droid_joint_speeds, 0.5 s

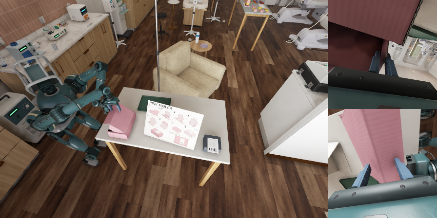R joints 124 2 -109 70 -58 85 -30, 495 31 1027, 13 -1 -99, -99 -2 -13, 63. L joints 124 13 -136 131 -156 93 144, 498 101 970, 98 8 -15, -10 99 -8, 14. Torso joints 288. Base. Camera 1034 -628 1929, -14 63 -76, 98 21 0

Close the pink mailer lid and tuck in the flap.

[0.00, 0.00, 0.00, 0.00, 0.00, 0.00, 0.00, 0.43, 0.16, 0.15, 0.22, 0.12, 0.44, -0.24, -0.24, 0.82, 0.000, 0.000, 0.000, 0.000]
